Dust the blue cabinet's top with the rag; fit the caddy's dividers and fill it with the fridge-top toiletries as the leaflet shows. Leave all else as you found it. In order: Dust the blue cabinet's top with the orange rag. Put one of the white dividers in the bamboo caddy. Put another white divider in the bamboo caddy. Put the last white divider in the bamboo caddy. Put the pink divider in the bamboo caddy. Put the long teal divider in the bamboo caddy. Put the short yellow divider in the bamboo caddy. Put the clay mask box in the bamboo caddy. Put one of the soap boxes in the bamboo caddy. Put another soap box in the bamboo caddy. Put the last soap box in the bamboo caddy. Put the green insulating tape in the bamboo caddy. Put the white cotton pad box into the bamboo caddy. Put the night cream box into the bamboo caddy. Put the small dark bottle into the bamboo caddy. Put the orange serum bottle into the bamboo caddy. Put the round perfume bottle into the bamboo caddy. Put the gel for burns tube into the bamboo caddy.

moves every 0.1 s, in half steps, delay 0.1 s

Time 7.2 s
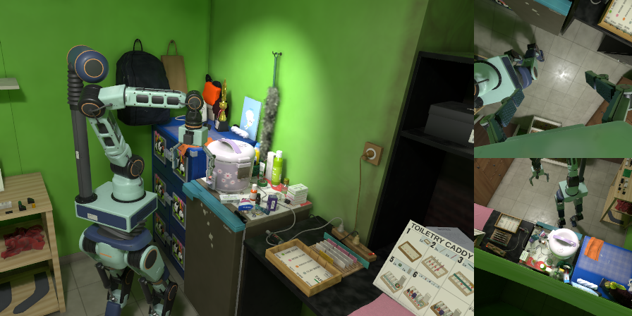C523 R468652562500600500594500467138e381589554

hold
R500494500
R500480500e500482500
R500464500e500464500
R500454500e500456500
R500452500e500458502
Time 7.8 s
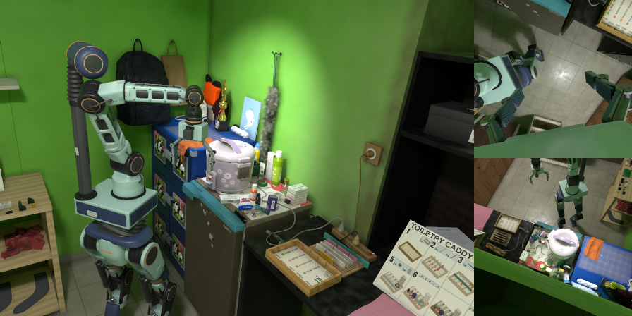C523 R468647562500600500594500467138e381585554

R500456500e500460502
R500468500e500462498
R500486500e500472498
hold
hold
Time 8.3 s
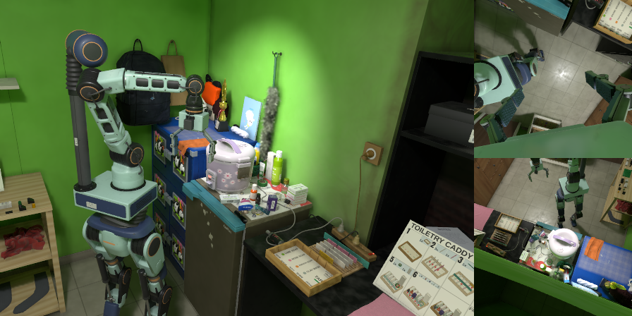C523 R468638562500600500594500467138e381575554

hold
hold
hold
B502502497
B506506491
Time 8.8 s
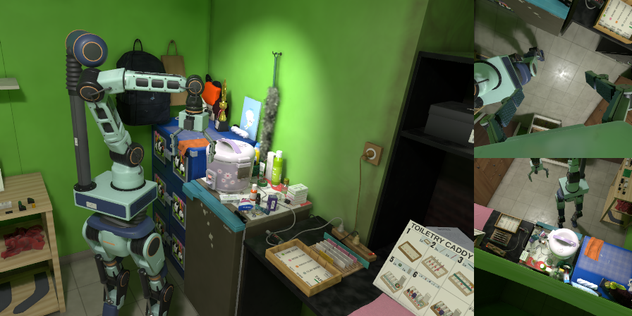C523 R468638562500600500594500467138e381575554

B510511483
B514516476
B518520469
B522524464
B526527458
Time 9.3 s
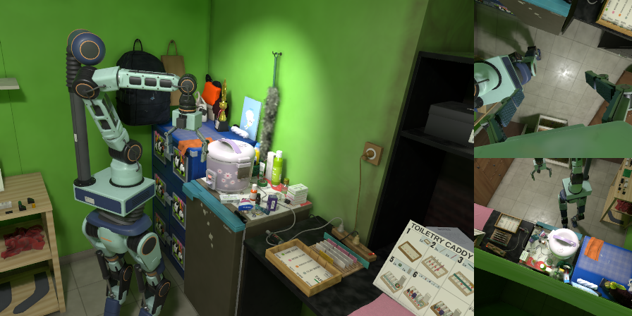C523 R461638565500600500591500459138e374575563

B529530453
B530532450
B532534448
B533534447
B534535445
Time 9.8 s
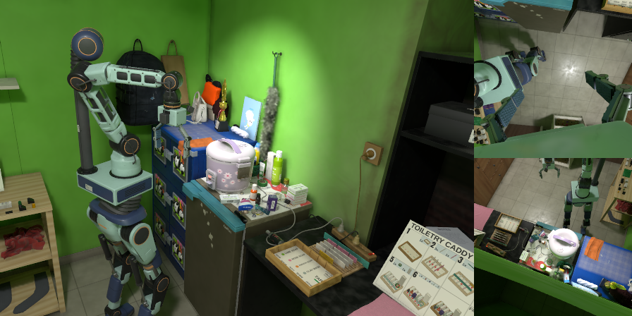C523 R445638574500600500582500443138e360575587

B534535444
B534535445
B533533447
B529531452
B527529455
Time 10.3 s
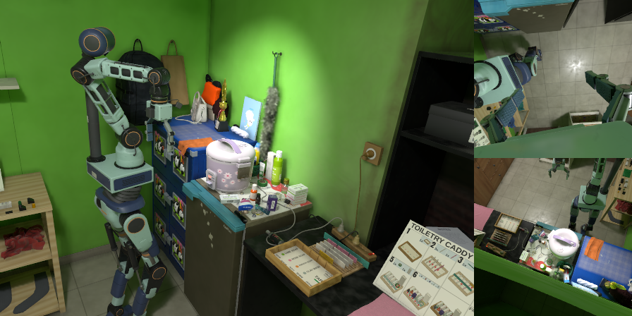C523 R431638588501600500569500427138e350575618

B524526460
B521522466
B517518472
B513514478
B508509486
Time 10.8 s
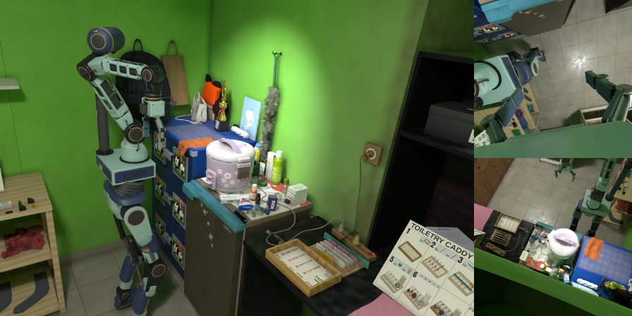C523 R423638598500600500558500419138e347575641

B504504493
hold
hold
hold
hold
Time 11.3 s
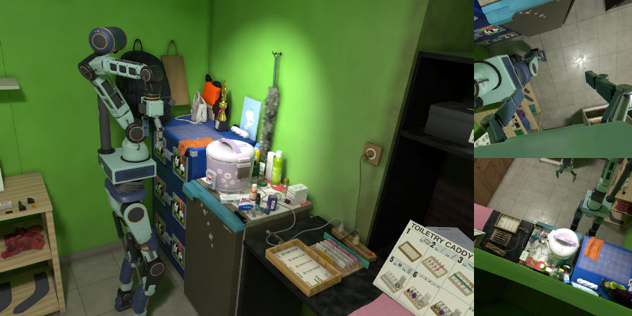C523 R423638599500600500557500418138e347575645

R503502516
R507506535500500500493
R514512562
R519516586500500500489
R522518600
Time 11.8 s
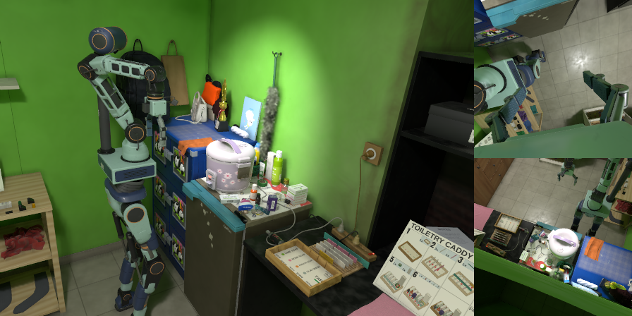C523 R425640609500600500557500418129e345575647

R522518602502500500494
R522518602502500500500
R522518602502500500494
R522520604
R522520604502500500495e511496496
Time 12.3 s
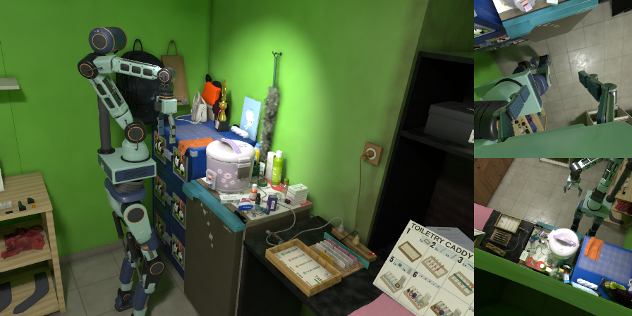C523 R431646637500600499557499418116e343574651

R522518602e518494486
R522518604504500499494e528492484
R524518603e537488482
R523520606504500499495e547486481
R522520604e556484485
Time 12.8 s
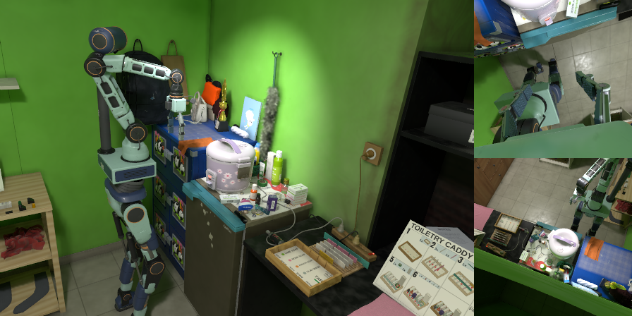C523 R437651665500600499556499417104e350572649

R524518603e564484492
R525518605e570482505
R522518604502500500496e573480516
R523518606e574480526
R524518603e569482539
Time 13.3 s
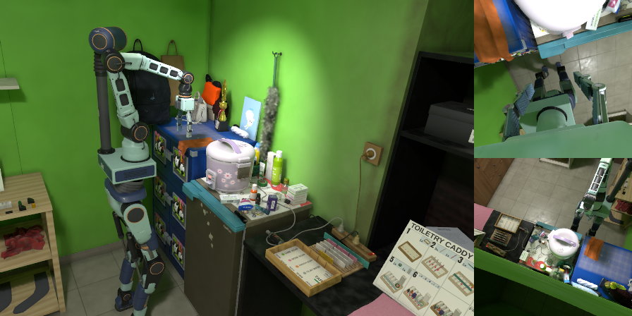C523 R443656693500600498556499417098e368567649

R524518603e560484557
R524516603504500499497
R523518606
R525518605
R525518607
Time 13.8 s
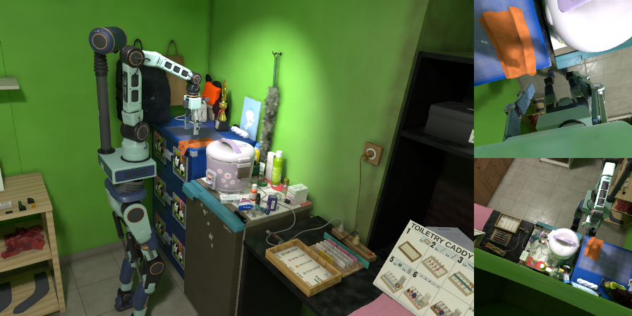C523 R449661718499600499556500417095e385563666

R525518605502500498497
R524518603
R524520603
R522530593
R518540580
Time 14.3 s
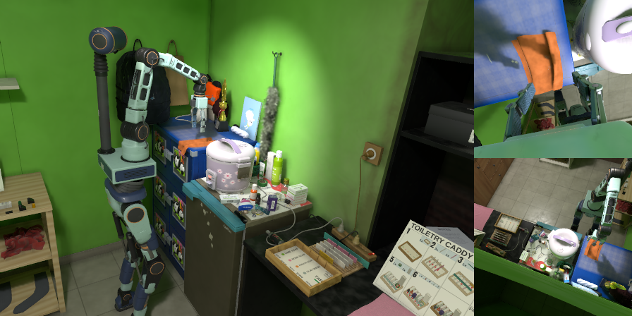C523 R456667749500600499556499417092e396565689

R511542547
R505534517
R502520502
hold
hold
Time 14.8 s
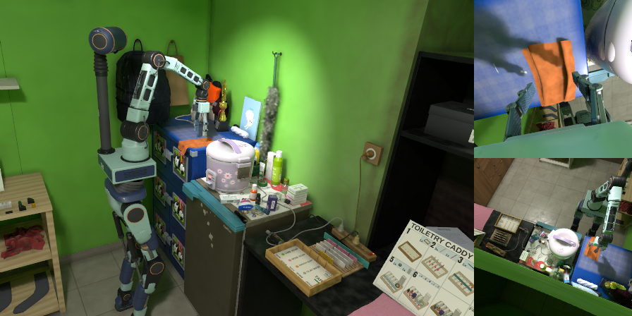C523 R458676758500600500556500417092e402569701

hold
R503512504
R504526507
R506544511
R508554511
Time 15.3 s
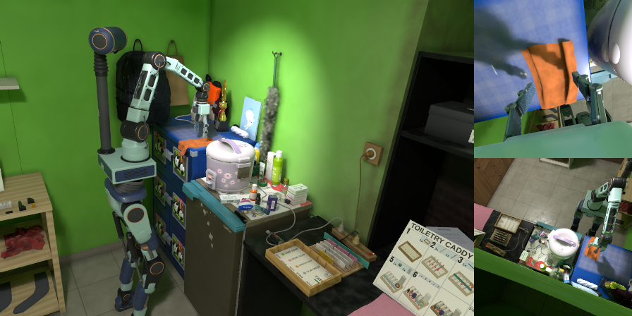C523 R458680759500600500556500417091e402570702

R505548507
R503536504
R500524500
R500516500
R500508500
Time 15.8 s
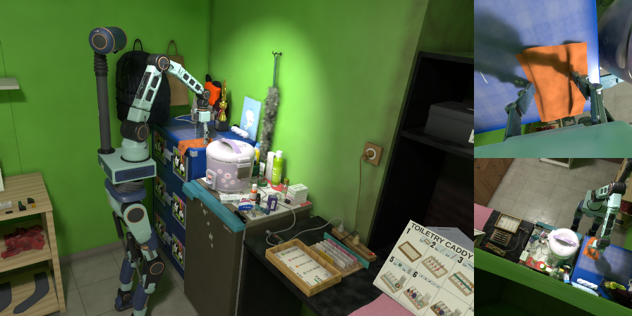C523 R459690760500600500556500417092e406573708

R500504500500500500497
hold
hold
hold
hold
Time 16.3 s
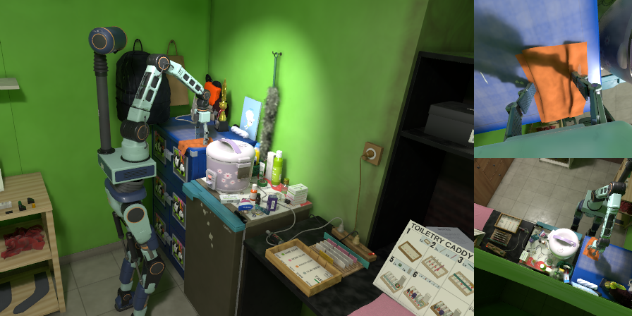C523 R459690760500600501556501417090e406573708

R500504500500500500490
R500502500500500500490
hold
hold
R500504500498500500490
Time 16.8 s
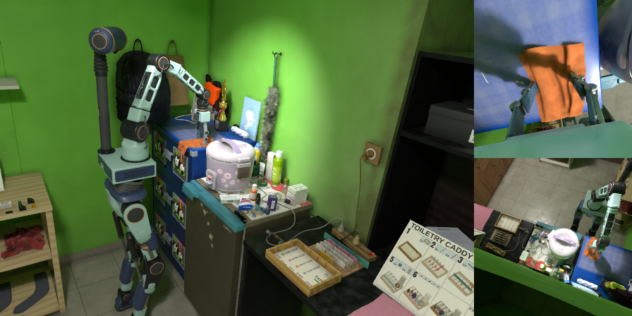C523 R459690760500600501556501417080e406573707

R500502500498500500490
R500500500498500500490
R500500498500500500490
R500500498500500500490
R500500498498500498490
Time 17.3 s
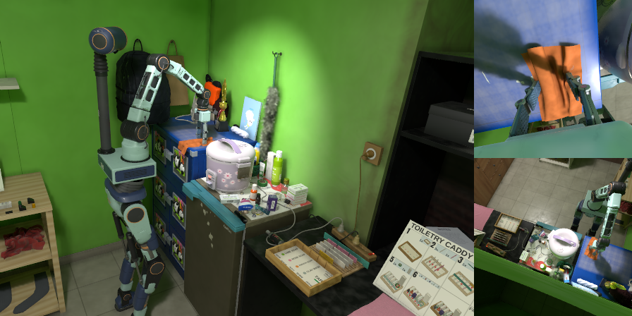C523 R459689760500600501556501417061e406573707

R500502500498498498490
R500502500500500500490
R502504498500500500490
R502504500500500500490
R500504500498500500490
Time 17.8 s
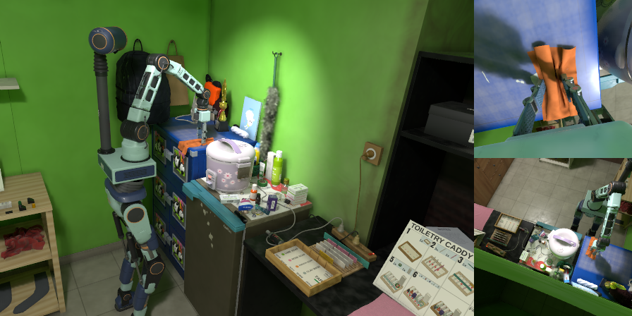C523 R459689760500600501556500417039e406573707

R500504500498500500490
R500504500500500500490
R500504498500500500490
R500502498500500500490
R500502500500500500491
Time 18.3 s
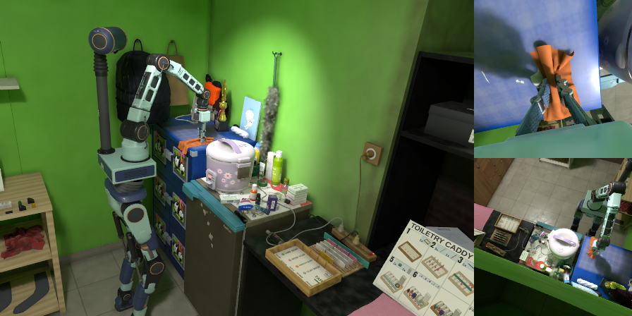C523 R459689760500600501556501417015e406573707

hold
hold
R500500500498500500495
hold
hold
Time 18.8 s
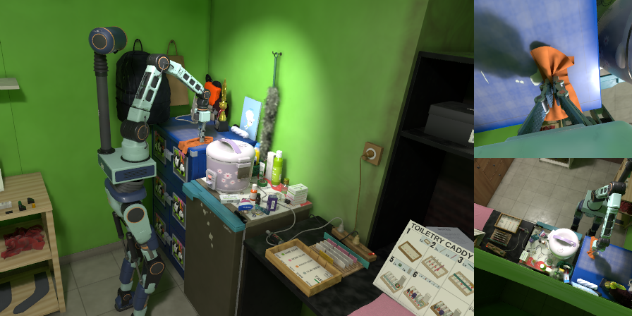C523 R459689760500600500556500417004e406573707

hold
hold
hold
hold
hold
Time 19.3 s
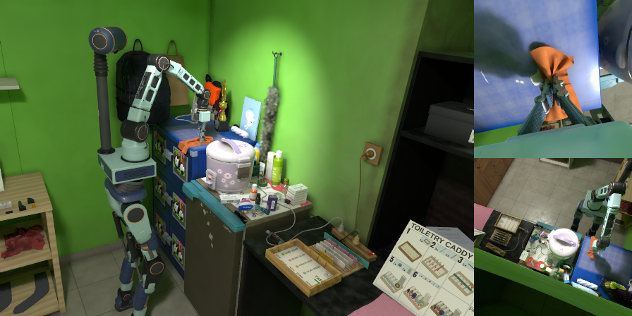C523 R459689760500600500556500417003e406573707

hold
hold
hold
R516502497
R538502495
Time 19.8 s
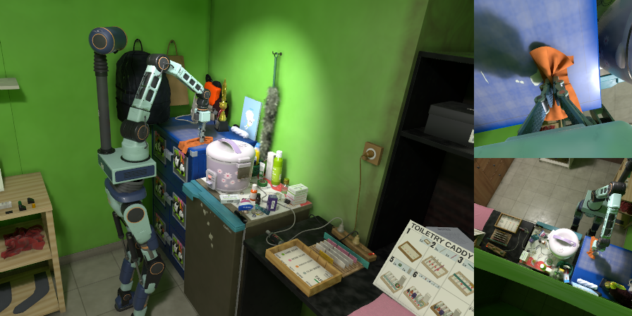C523 R459689760500600500556500417003e406573707

R567504489
R591506486
R604506490
R607508497e554540528
R603508516
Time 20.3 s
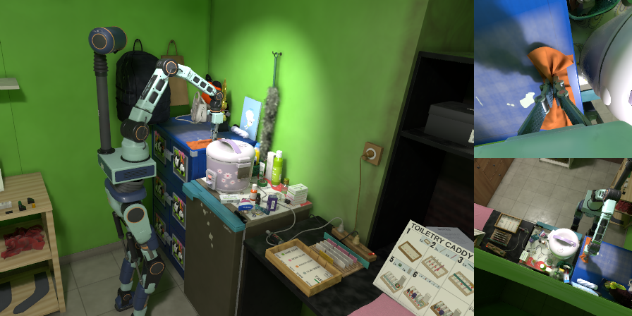C523 R481690757499600500556501417003e416579711

R594508530
R573508530
R545508522
R523508512
hold
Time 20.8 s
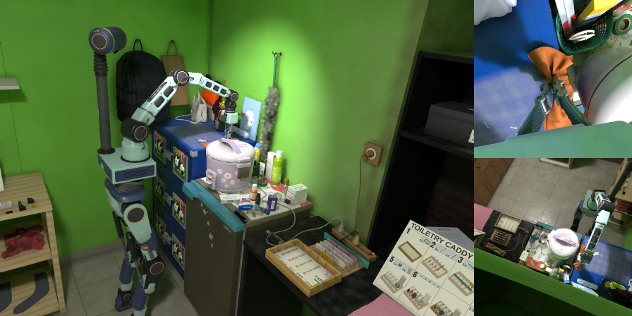C523 R500690763499600500556500417003e430591718

hold
hold
hold
hold
hold
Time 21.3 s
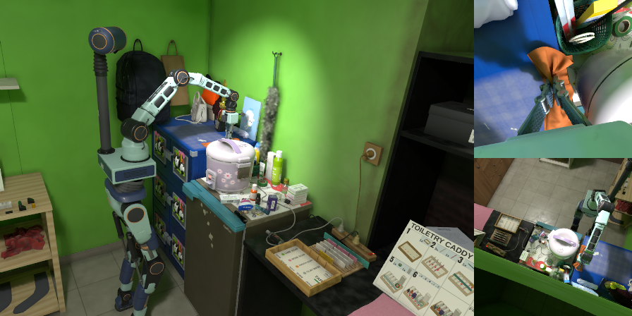C523 R501690763500600500556500417003e430592718

hold
R491510514
R480510531
R460512555
R446512576500500500500
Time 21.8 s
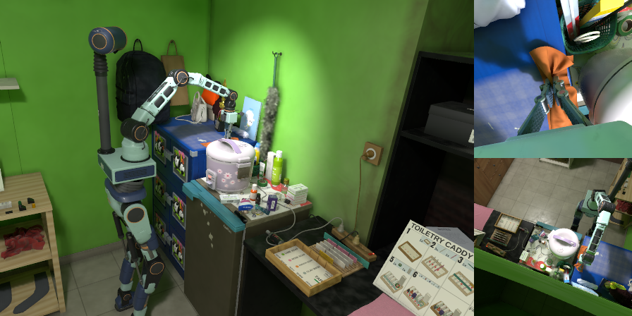C523 R498690767500600500556500417003e430592719

R438510588502500502500
R435510592507500507500
R435510592512500510500
R435510592516500511500
R433510595519500513500
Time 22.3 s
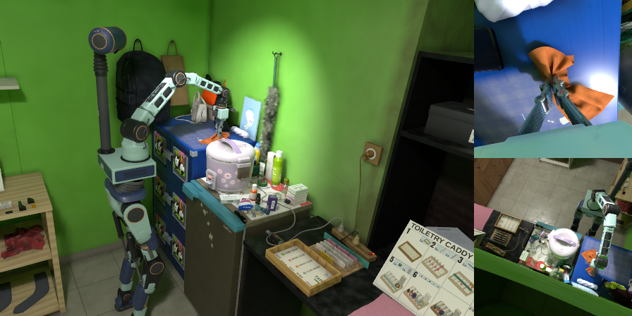C523 R483690790496600506556507417003e425595727

R431510595521500514500
R433510593522500516500
R433510595522498516500
R435512592522498516500
R435512592524500518500
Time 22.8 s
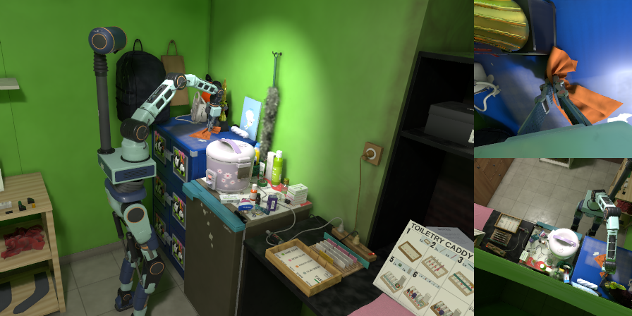C523 R466689815484596524554529421003e425599731

R437512594524500518500e500528522
R439512596521500514500e498536529
R441514595514500511500
R444514590510500508500
R459514571
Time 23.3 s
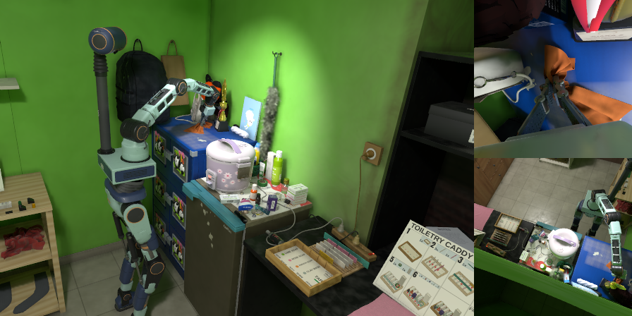C523 R451689839473588540550548428003e425608737

R472514546
R484514523
R489514508
R480514494
R466514480
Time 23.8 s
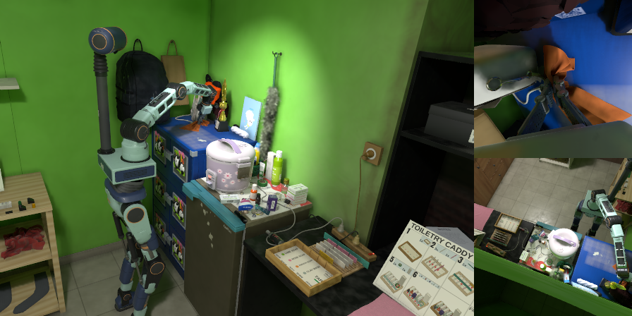C523 R446689847472586542549550429003e423615742

R440514463
R418514445498500500500
R406514435
R401514434
R404514435
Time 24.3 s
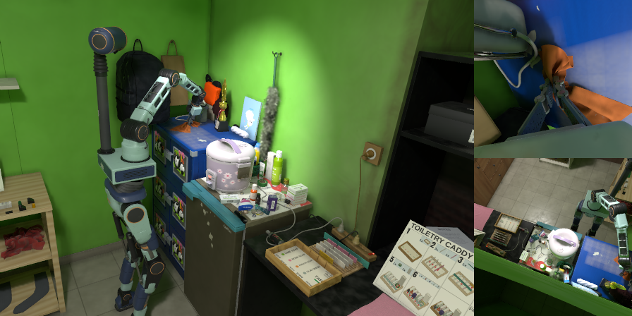C523 R428689835473586543548551429003e415596733

R403514433
R403514433
R411514440
R429514451
R453514468
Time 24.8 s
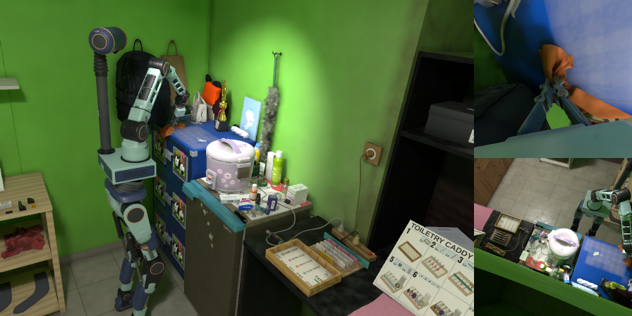C523 R404689819473586543549551429003e404580720

R475514485
R486514493
hold
hold
hold
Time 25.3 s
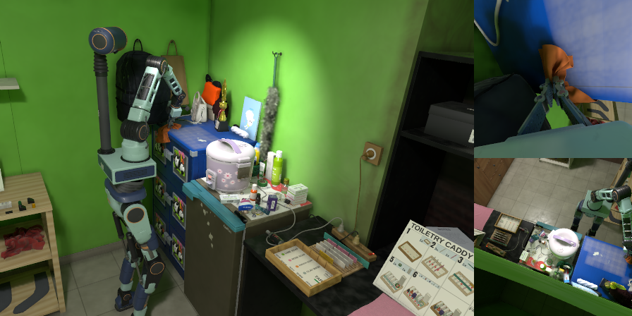C523 R400689817472586542549551429003e402578717

hold
R503514485
R514514469496500499500
R535514442493500497500
R550514423491498496500
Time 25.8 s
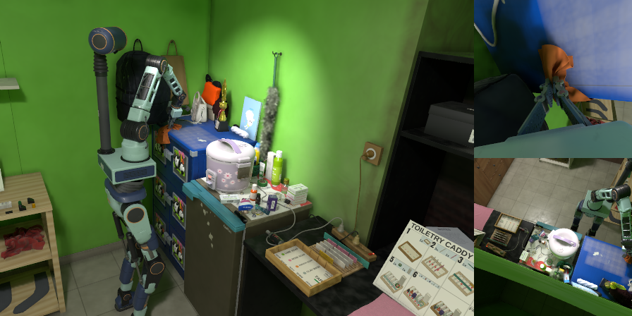C523 R403689812473587542549550428003e402577716

R558514411486500493500
R560514409480500490500
R561514406477500486500
R561514408475500485500
R561514406475500485500
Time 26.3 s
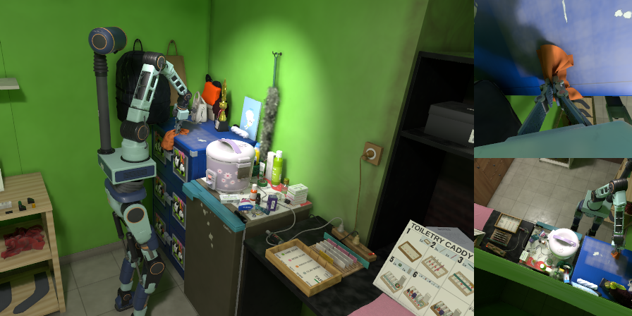C523 R419689789481593530553536423003e401572705

R561514406475500485500e486492489
R561514406475500485500
R561514406477500484500
R563514406479500488500
R561514406482500489500
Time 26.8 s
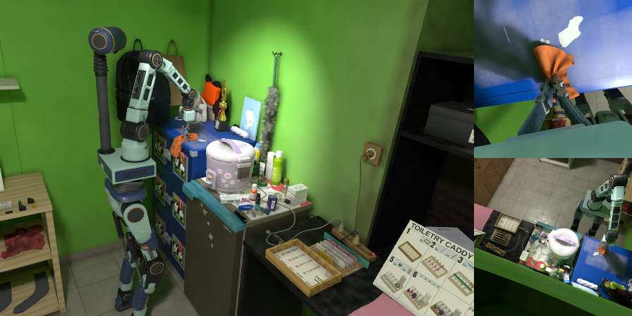C523 R435689765494599511556512418003e398569700

R563514404484500491500
R559514407486500493500
R560514409
R556512413
R542512435
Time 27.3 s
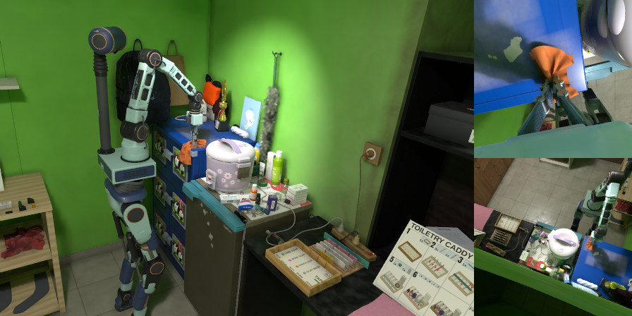C523 R451690741500600502556502417003e399567693

R528512458
R526512489496500499500
R533512514
R556512538
R576512556
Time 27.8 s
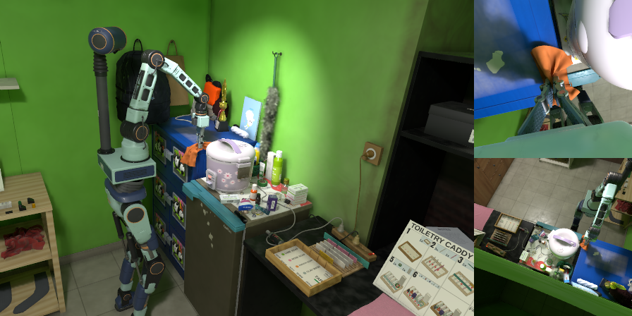C523 R461690736500600500556500417003e403568693

R588512564
R587512569
R562512575
R531512586
R488512592
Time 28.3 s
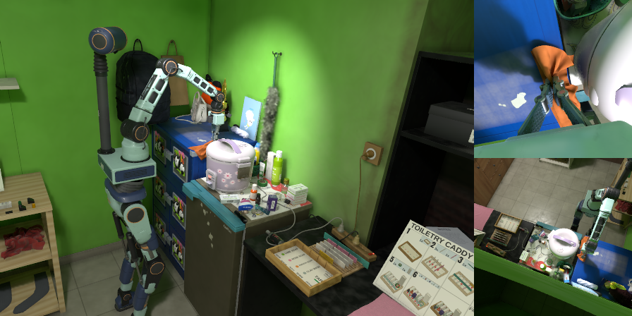C523 R481690754499600500556500417003e417578708

R452512597
R433512597507500503500e479512537
R429512597512500510500e485512527
R431510595517500513500
R431510595519500515500
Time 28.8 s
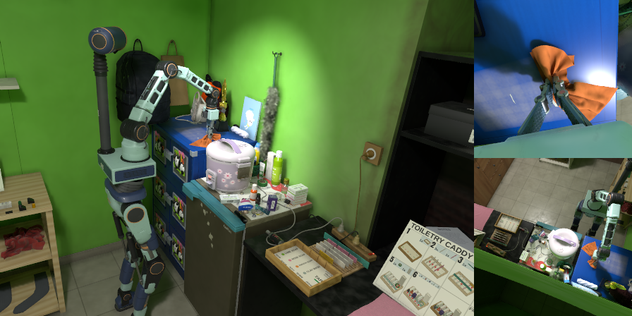C523 R468690780497600506556506417003e415583718

R428510600522500516500
R430512599523500516500
R429512597523500516500
R429512595524498518500
R429512597524498518500
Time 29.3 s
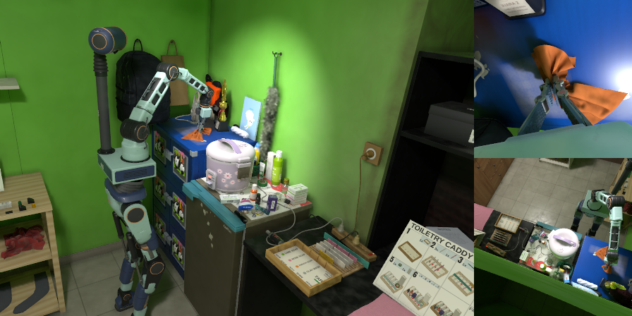C523 R451689805484596525554529421003e415586722

R429512597522500516500
R425514594519500515500
R422514581517500513500
R412514528512500508500
R411514471
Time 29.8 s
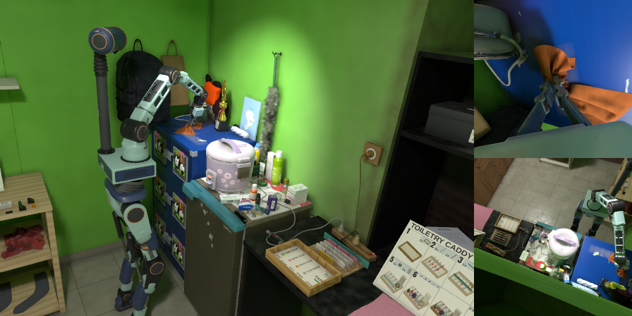C523 R433689828473587541549549428003e416591728

R441514428496500499500
R487514411487498494500e471462465
R529514407482498491500
R552514402478500490500
R564514400475500487500
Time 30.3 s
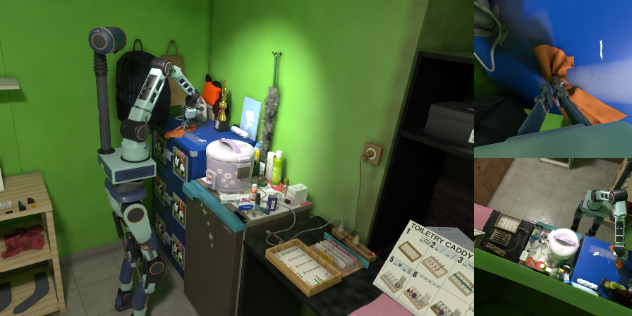C523 R427689808477591536551543425003e409580718

R566514401475500485500
R566514401475500485500
R564514402475500485500
R564514402475500485500
R562514402475500487500
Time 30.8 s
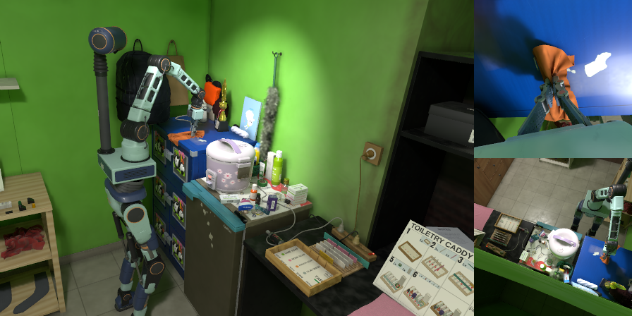C523 R444689783490598517555520419003e407575711

R564514402477500488500
R560514411482500489500
R545512430486500493500
R529512451489500494500
R515512473
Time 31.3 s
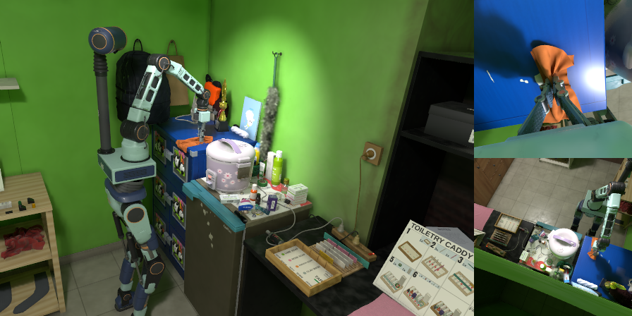C523 R459690761499600502556503417003e407573707

hold
hold
hold
hold
hold
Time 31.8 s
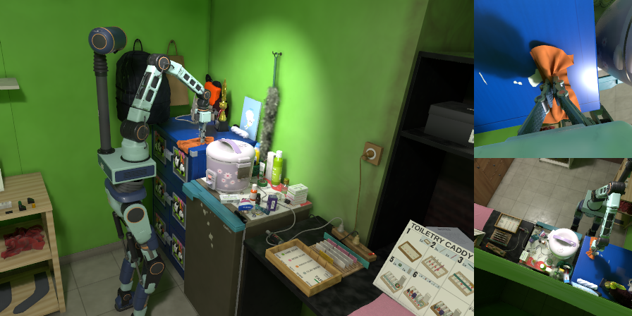C523 R460690759500600501556501417003e407573706

R497512515500500502500
R497512535503500504500
R493512569507500505500
R490512596509500506500
R487512609512500510500
